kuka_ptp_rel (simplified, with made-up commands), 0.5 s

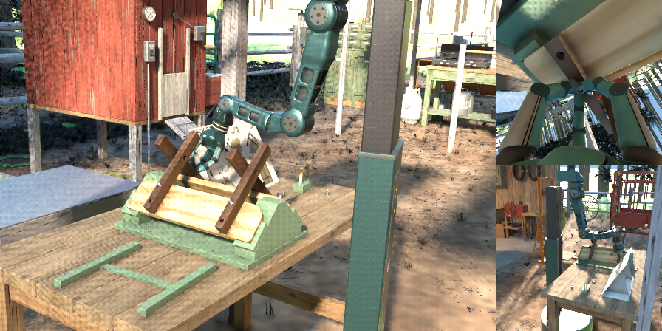R joints 12 7 96 9 -84 -110, 478 39 146, 18 70 -70, -34 71 62, 11, tips 0 -12 151, 13 7 151, -13 8 151. Torso joints 799. Base. Camera -315 1778 641, 32 -91 -25, -94 -34 4

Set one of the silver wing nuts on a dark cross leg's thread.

PTP_REL {A1 -0.11, A2 0.13, A3 -0.23, A4 0.01, A5 -0.03, A6 0.06}
GRIP(16.0)
SET_thumb({thumb_x 0.0, thumb_y -12.7, thumb_z 5.1})
SET_index({index_x 23.9, index_y 7.5, index_z 11.6})
SET_middle({middle_x -24.7, middle_y 9.2, middle_z 13.5})
